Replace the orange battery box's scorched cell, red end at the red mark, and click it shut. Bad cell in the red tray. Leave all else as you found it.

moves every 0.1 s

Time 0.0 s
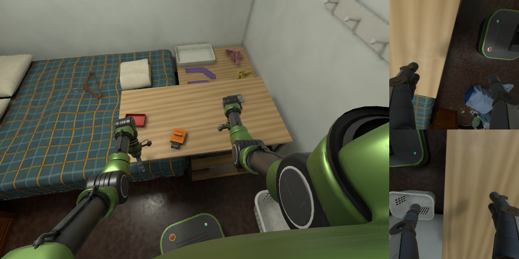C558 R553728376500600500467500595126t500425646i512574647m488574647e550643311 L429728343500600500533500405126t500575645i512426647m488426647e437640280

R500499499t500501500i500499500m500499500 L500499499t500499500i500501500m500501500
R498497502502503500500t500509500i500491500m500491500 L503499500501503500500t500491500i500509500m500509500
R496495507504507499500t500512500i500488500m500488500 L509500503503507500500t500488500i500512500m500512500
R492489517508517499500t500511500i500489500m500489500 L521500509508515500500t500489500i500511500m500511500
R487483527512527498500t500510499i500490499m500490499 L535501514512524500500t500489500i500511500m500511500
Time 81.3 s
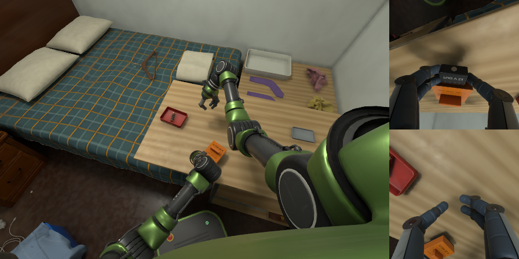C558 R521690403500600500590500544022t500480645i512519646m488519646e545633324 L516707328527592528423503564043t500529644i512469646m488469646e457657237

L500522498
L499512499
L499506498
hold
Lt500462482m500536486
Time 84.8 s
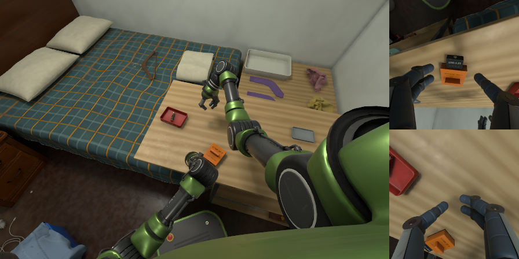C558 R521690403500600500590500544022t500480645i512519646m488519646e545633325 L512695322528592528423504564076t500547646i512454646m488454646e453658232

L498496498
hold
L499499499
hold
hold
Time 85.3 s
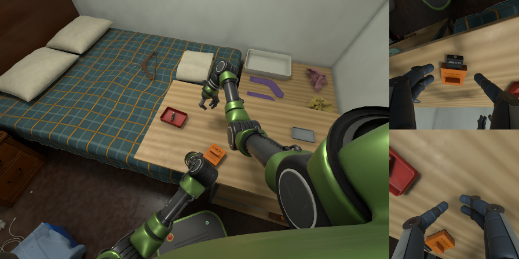C558 R521690403500600500590500544022t500480645i512519646m488519646e545633324 L512694322528592528423504564076t500547646i512454646m488454646e453658232

hold
hold
hold
hold
hold
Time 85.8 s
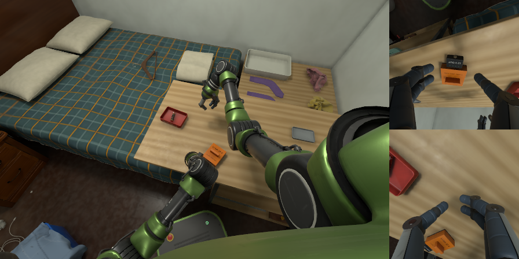C558 R521690403500600500590500544022t500480645i512519646m488519646e545633324 L512694322527592528423504564076t500547646i512454646m488454646e453658232

done
